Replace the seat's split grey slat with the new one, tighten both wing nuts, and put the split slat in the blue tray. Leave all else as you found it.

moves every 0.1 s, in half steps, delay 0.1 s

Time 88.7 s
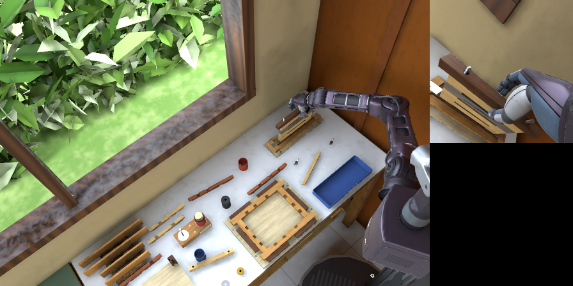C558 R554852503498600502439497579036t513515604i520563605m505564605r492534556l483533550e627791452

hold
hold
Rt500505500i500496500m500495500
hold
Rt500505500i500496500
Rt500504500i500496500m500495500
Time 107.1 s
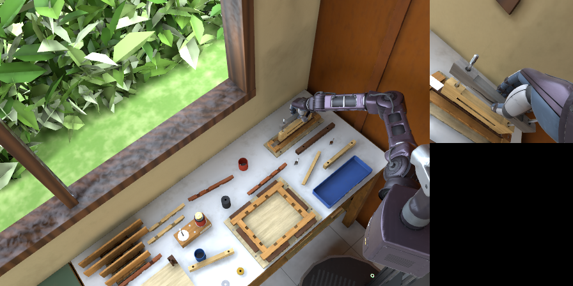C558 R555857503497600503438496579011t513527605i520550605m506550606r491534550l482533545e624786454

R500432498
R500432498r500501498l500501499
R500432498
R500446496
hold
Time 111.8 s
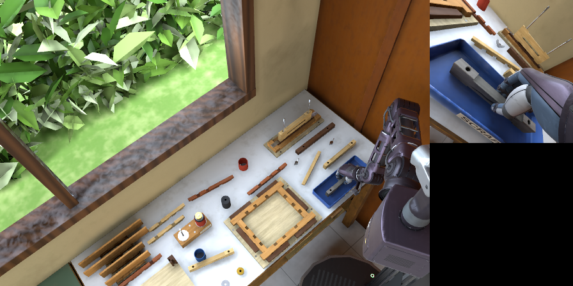C558 R598889437501600504437498578011t513527605i520550605m506550606r492535547l482534543e634792450

R498500498
hold
Rt500508498i500497499m499495498
Rt500500501i500500501m500499500
R500500498t500498500i500502500m500502500
Rt500497500i500504500m500504500
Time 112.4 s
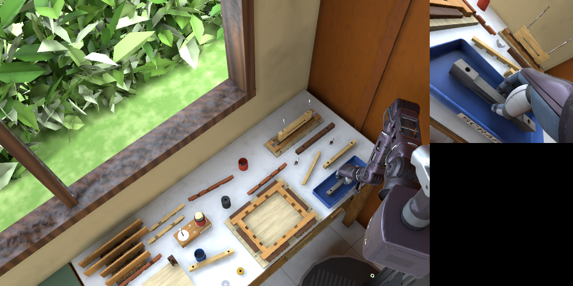C558 R597889437501600504437498578013t512525605i520551605m505550606r492535547l482535543e634792450

R500502500t500492499i500510499m500512499r500500501l500500501
Ri500508500m500510499r500499503l501498504
Rt501496499m500506499r500498504l500499503
Rt501499500m500501500r500499505l501498503
R498494498t500499500i500502500l500499504
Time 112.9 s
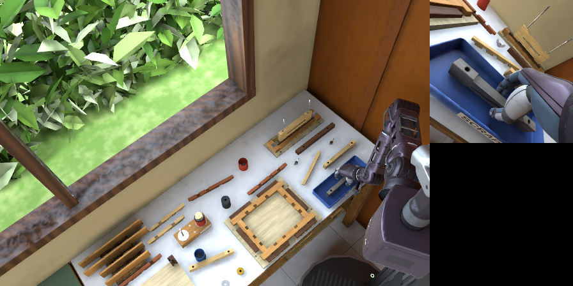C558 R598889437501600504437498578030t512518604i520560605m506561605r492534550l482533546e634792450

R498466498r500499503
R496436502500502500500r500500502
R487418517502510502500r500500502
R478420531504520502500l501500501
R467432548504528504500
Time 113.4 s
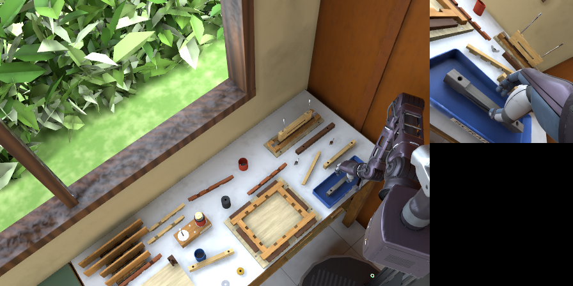C558 R597880438501600504439498579032t512517604i520562605m506561605r492533554l482532549e637784451

R459444557504534506500
R458452561506536506500
R458452561508536505500
R458452561508536503500
R458452561506536506500
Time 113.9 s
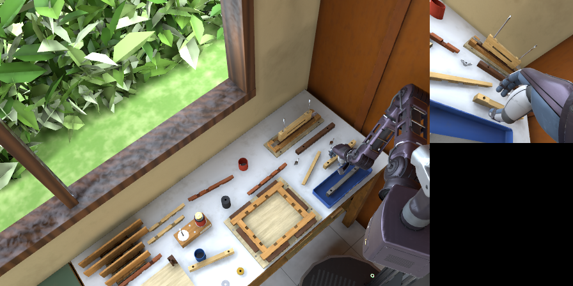C558 R587865452499600509464491593032t512517604i520562605m506561605r492534555l482532550e637776453

R458452561506536506500
R459454557506534506500
R472470536506524502500
R487486515
hold
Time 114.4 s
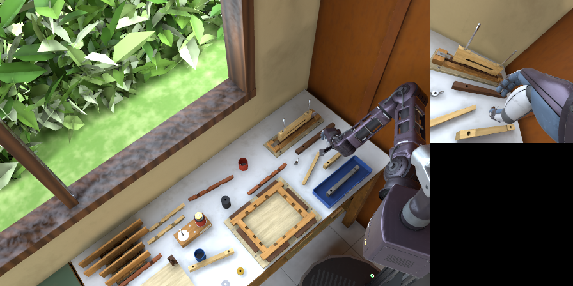C558 R579855465498599513488487598032t512517604i520562605m506561605r492534555l482532550e635776453

hold
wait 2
R498500498
R498502498
hold
hold
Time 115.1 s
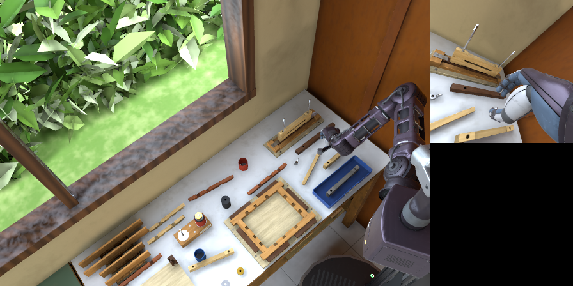C558 R579855465499599514489486598032t512517604i520562605m506561605r492534555l482532550e635776453

hold
hold
B502504501
B506510504
R498498496 B510518506
B514525509
